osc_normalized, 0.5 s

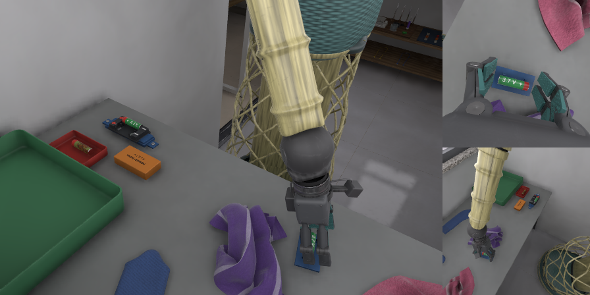R 715 158 41, -1 31 -95, 100 2 -1, 80. Camera 1203 76 626, -75 -21 -63, -32 95 6

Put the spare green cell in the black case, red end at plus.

[-0.002, 0.002, -0.017, 0.000, 0.000, 0.000, 0.07]
